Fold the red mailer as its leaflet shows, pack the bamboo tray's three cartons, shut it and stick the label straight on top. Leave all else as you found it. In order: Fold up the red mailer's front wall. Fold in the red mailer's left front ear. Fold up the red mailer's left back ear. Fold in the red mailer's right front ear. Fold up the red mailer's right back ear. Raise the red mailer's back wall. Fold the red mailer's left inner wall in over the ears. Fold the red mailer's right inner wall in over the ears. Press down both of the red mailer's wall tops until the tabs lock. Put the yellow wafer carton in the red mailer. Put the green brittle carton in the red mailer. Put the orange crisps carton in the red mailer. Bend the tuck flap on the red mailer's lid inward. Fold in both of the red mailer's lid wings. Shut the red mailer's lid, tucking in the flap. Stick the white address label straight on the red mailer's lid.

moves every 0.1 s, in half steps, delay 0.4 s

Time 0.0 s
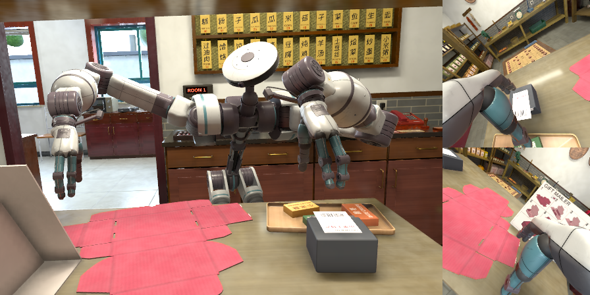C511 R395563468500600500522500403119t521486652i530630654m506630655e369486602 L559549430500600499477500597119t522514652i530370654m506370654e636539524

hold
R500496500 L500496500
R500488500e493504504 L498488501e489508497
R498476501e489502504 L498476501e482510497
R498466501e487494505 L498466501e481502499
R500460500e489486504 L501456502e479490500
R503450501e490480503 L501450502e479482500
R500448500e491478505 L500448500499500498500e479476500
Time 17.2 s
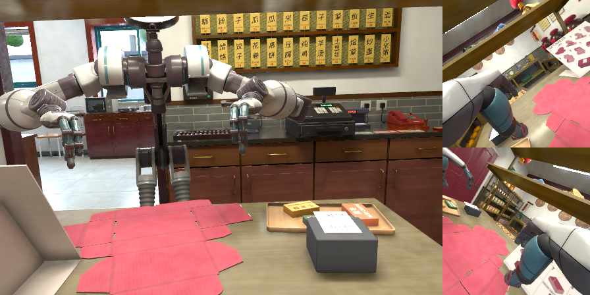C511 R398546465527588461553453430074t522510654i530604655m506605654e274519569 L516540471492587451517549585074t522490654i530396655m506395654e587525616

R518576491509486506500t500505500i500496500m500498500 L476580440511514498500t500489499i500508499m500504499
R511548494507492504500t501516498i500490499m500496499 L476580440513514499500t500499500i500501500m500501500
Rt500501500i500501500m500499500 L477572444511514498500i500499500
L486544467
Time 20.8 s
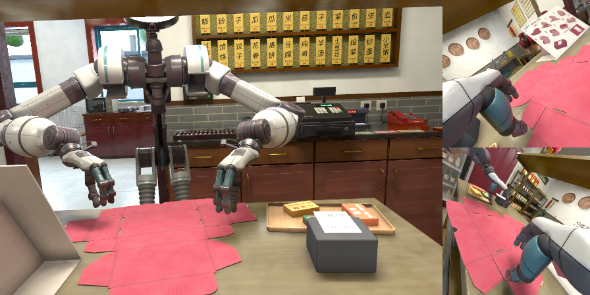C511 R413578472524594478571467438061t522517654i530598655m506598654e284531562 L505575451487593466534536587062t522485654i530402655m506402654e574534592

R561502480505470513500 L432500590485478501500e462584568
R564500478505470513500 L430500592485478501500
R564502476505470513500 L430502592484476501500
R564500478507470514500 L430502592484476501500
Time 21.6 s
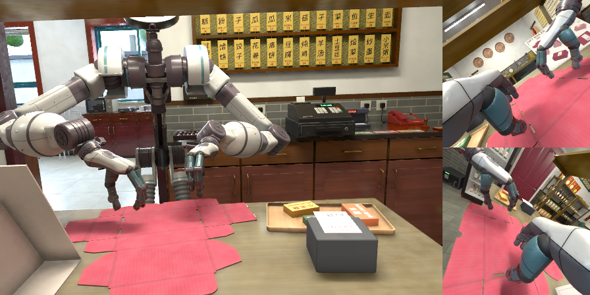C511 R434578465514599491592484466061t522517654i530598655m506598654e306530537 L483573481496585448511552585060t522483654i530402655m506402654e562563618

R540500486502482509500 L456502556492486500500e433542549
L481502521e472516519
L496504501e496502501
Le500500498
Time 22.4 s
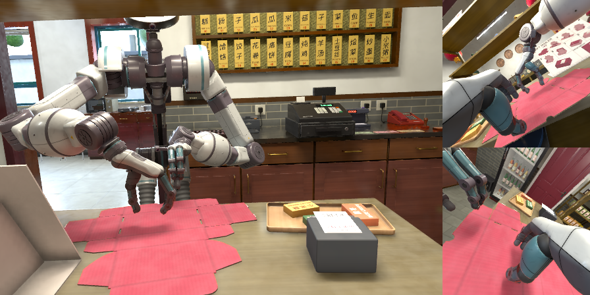C511 R451579459502600500600498494061t522517654i530598655m506598654e331529520 L464573507508577436490564576060t522483654i530402655m506402654e536586640

hold
hold
hold
R498520500 L498530498
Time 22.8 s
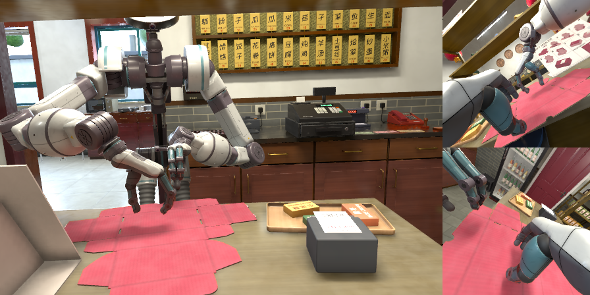C511 R451579459502600500600498493061t522517654i530598655m506598654e331529520 L464573507508577436490564576060t522483654i530402655m506402654e535586640

R496540497 L496558497e494504521
R496548497 L495568495e491506523
R499536496 L497554493e491504514
R498528498 L500540492500498500500e492502509
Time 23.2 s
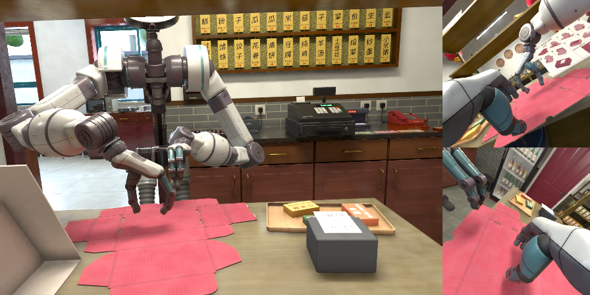C511 R451580459502600500600498493061t522517654i530598655m506598654e331529520 L463573507508576436490564576060t522483654i530402655m506402654e535586640

R498526500 L500528490
R498526502t500501500 L502512478
R498530500 L505506466
R498530500 L509500457
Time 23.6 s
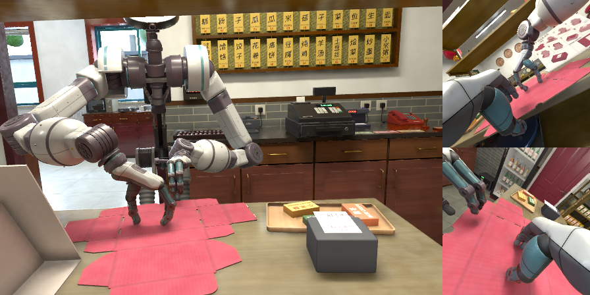C511 R451588459502600500600498493061t522517654i530598655m506598654e332533521 L463586506508577436490564576060t522483654i530402655m506402654e534587644

R498530500 L508496459
Rt500501500 L506482469
L504468480e510496471
L504458482t500498499
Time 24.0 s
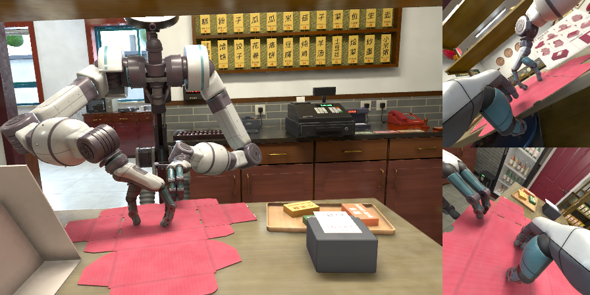C511 R451588459500600500600500493060t521517653i530598655m506598654e333532521 L464589501509577436490564576060t522483654i530402655m506402654e532587642

L506460483t500496499
L503474484t500494499
L502488490t500492500
Lt500492500
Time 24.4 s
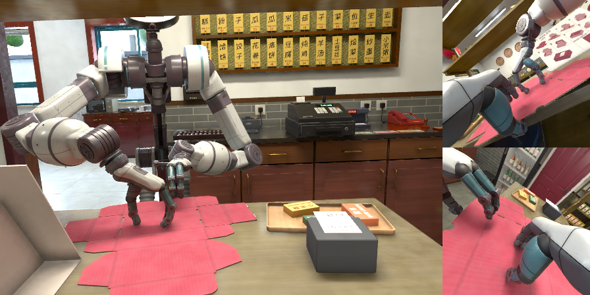C511 R451588459500600500600500493061t521517653i530598654m506598654e333532521 L464584497508577436490564576064t521486654i530402655m506402654e532587636

Lt500491500
Lt500491500
Rt501502501
Lt500491500
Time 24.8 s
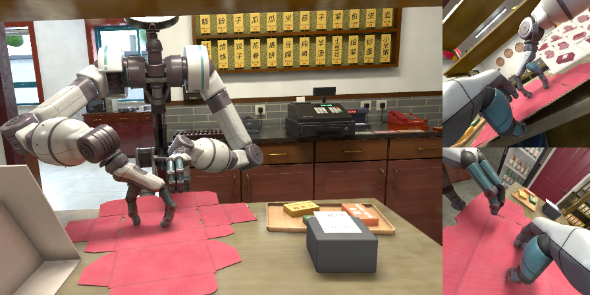C511 R451588459500600500600500493061t521517653i530598654m506598654e333533521 L465580495508577436490564576063t522486653i530402655m506402654e533587633

hold
Ri501500501
hold
hold
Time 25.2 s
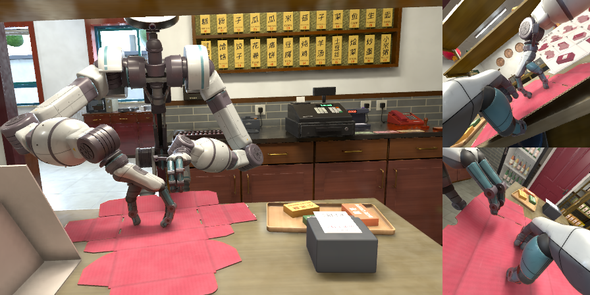C511 R451588459500600500600500493061t521517653i530598654m506598654e333533521 L465580495508577436490564576061t521483653i530402655m506402654e533587633

L507484485502500500500
L513468474504500501500
R498530500501498496500 L520462463506500501500e517484448
Ri500500499 L521466457508500500500t499493499
